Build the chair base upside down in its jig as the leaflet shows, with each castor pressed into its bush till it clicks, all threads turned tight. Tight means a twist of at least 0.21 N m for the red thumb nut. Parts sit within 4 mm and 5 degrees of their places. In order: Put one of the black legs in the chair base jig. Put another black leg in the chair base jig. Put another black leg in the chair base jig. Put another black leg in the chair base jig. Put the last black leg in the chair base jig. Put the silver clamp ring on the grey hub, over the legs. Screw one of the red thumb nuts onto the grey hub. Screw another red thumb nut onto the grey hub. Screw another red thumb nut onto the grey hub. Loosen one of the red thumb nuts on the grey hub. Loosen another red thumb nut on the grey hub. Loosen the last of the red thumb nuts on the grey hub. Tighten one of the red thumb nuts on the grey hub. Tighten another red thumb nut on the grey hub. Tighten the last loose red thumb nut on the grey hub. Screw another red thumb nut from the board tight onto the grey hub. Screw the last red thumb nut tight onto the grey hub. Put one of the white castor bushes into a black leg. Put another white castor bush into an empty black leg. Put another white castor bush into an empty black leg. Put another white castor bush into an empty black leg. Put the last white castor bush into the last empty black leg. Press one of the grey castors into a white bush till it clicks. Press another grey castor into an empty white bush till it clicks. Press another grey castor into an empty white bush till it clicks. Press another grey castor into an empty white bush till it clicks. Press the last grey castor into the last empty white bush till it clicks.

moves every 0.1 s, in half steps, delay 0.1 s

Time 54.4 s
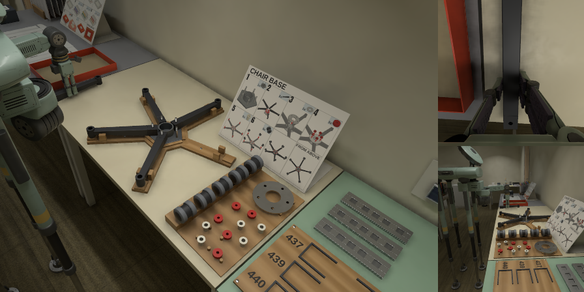C540 R340699573500600500574500432028e284646503

hold
hold
hold
R502490498
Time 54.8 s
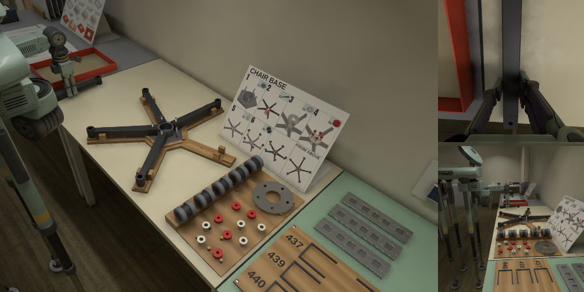C540 R340699573500600500574500432028e284646503

R504476498500502500500
R517444490500504500500
R536416480500510500500
R566408462500518500500
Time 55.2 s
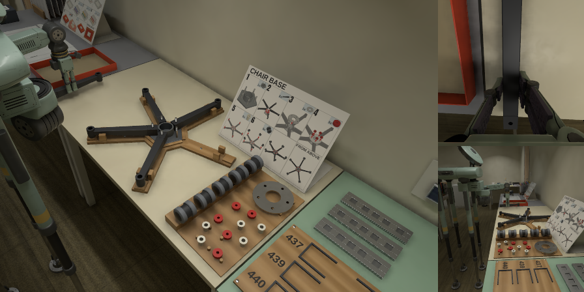C540 R341694572500600500573500432027e284643503

R591422447500524500500
R606454437500528500500
R615478432498530500500
R621494430498532500500
